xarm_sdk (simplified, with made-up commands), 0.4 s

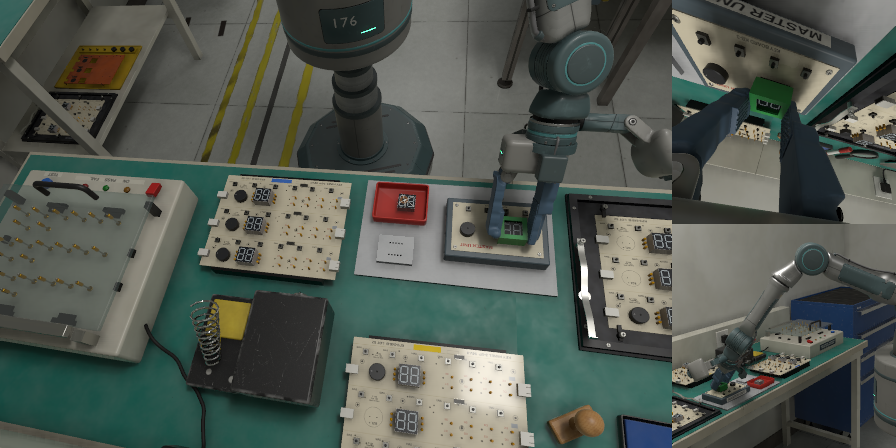R 756 176 58, 57 -21 -80, 31 95 -2, 40. Camera 1005 -80 670, -47 -5 -88, 15 98 -13
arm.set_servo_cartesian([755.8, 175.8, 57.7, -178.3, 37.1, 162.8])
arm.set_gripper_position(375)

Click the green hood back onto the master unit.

arm.set_servo_cartesian([754.6, 175.5, 56.4, -178.8, 37.2, 162.6])
arm.set_gripper_position(284)
